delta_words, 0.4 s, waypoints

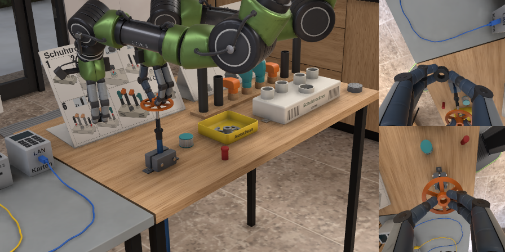R -108 488 1290, 3 100 -4, 69 -5 -72, 16, tips 0 -16 144, 12 17 146, -12 18 146. L -237 478 1165, 3 100 -8, -36 9 93, 18, tips 0 19 144, 12 -16 146, -12 -16 146. Base. Camera 685, -2 41 91, 100 5 0

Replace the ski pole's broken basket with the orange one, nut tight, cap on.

R left 1 down 20 away 2 tipnear 2 cw 1 close 14t500514495i500488496m500488496 L right 0 close 15t500478491i500518492m500524489 B500500500
